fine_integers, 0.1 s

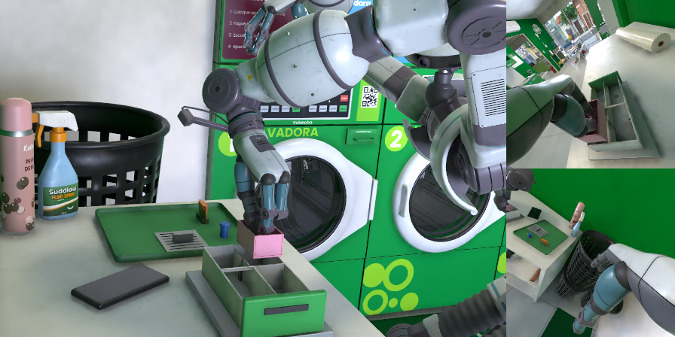R 556 -162 332, -1 0 -100, 90 43 -1, 119, tips 21 -14 152, 30 130 154, 6 130 155. L 564 517 108, -6 12 -99, 63 -77 -13, 0, tips 21 -46 153, 24 -70 155, 9 -56 78. Camera 562 1647 550, 2 -96 -28, -100 -4 7
55567,-16183,33192,-16677,-26570,66,11900,2129,-1360,15190,2993,12960,15360,575,13026,15451,56436,51737,10755,-28296,-10100,287,0,2069,-4601,15260,2429,-7028,15500,873,-5583,7848

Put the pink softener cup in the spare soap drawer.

55459,-16110,33249,-16675,-26574,58,11900,2124,-1353,15192,2996,12954,15362,572,13023,15453,56304,51812,10095,-28164,-10210,242,0,2366,-5936,14847,2626,-5757,15039,874,-5582,7833
